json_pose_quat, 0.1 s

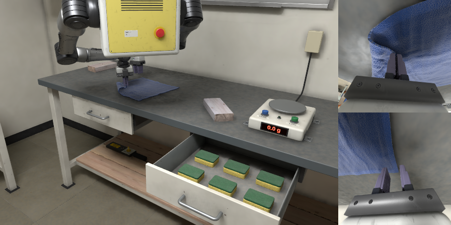R 609 -103 219, -9 -6 -99, 85 51 -11, 26. L 459 4 192, 0 -4 -100, -2 -100 4, 3. Base. Camera -1157 212 700, 88 -26 -40, -28 -96 1
{"right": {"position": [0.609, -0.103, 0.219], "rotation": [0.025, -0.492, -0.869, 0.048], "gripper": 0.026}, "left": {"position": [0.459, 0.004, 0.192], "rotation": [0.022, 1.000, -0.010, -0.001], "gripper": 0.003}, "base": [0.000, 0.000, 0.000]}

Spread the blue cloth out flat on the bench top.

{"right": {"position": [0.609, -0.102, 0.219]}, "left": {"position": [0.459, 0.022, 0.214], "rotation": [0.067, 0.998, -0.010, 0.000], "gripper": 0.005}}
